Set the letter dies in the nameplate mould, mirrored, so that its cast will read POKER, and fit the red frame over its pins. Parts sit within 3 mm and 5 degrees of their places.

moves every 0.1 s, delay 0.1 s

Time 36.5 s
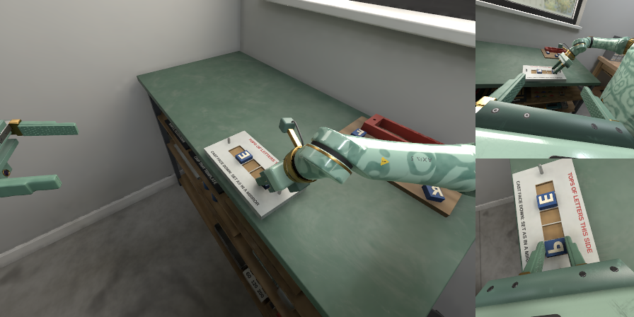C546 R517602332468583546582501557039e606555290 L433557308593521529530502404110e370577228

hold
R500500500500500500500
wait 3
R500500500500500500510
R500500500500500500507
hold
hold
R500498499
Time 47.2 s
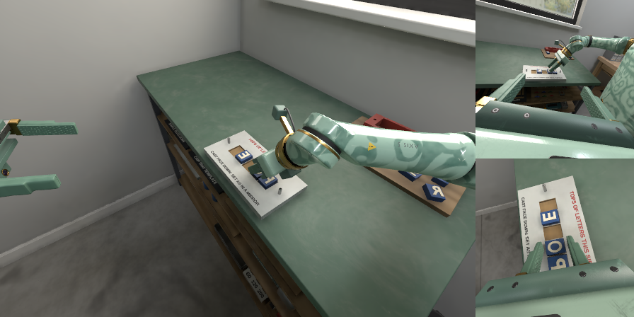C546 R516596338465581547580500560046e605552291 L433557308593521529530502404110e370577228

R544481492499491499500
R552489491499490500500
R555495491499490500500
R556498491500490499500
R555500491500490499500
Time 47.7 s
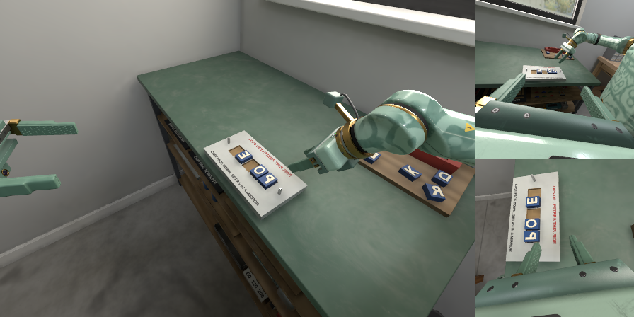C546 R539590334458581540570500572056e621548275 L433557308593521529530502404110e369577228

R555500491499490499500
R555500491499490499500
R555500491499490499500
R555501491499490499500
R554501490500490499500
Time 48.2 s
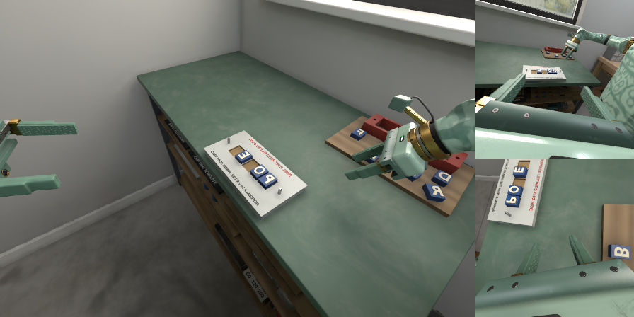C546 R572590329452582531554500584056e635543249 L433557308593521529530502404110e370577228

R555500490500490499500
R555500491499490499500
R555501491499489499500
R554502491500489499500
R551503492500491499500
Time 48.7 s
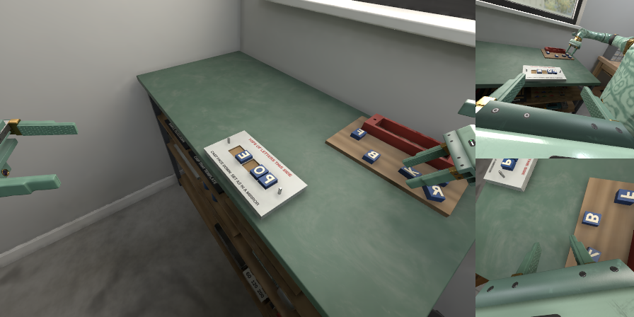C546 R601590324447582521538500593056e637541240 L433557308593521529530502404110e370577228

R545505493500492499500
R534506494499493499500
R523506496499495499500
R511505498
R503504499
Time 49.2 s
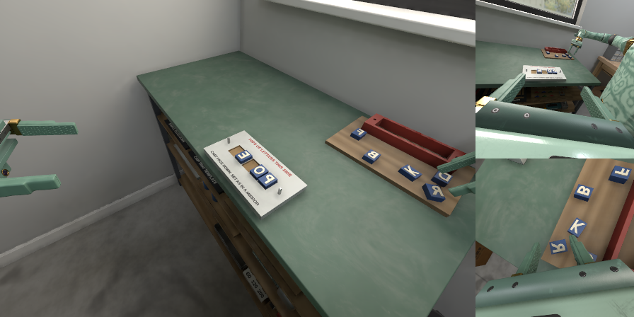C546 R617593321446583516528500596056e637542241 L433557308593521529530502404110e369577228

R500502500
R499501500
hold
R500500500
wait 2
R498507501501500500491
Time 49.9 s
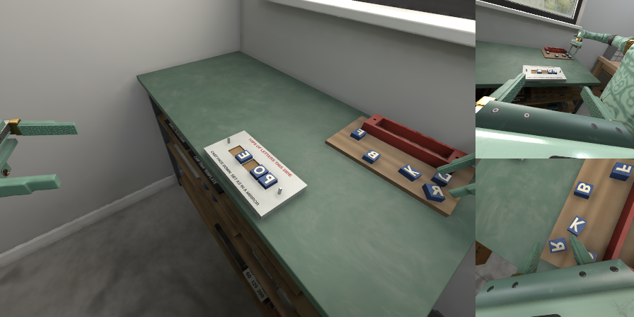C546 R617594321446583515528500596056e637542241 L433557308593521529530502404110e370577228

R497513502
R498516502501500500500
R499515501
R500512499
R500508499
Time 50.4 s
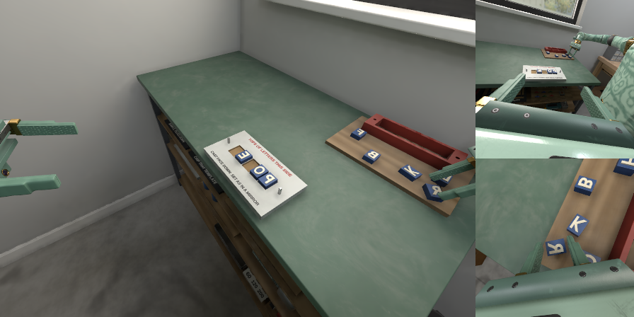C546 R617600322446583516528499596047e636543242 L433557308593521529530502404110e370577228

R500505500
R500503500
hold
hold
R500500499500500500487
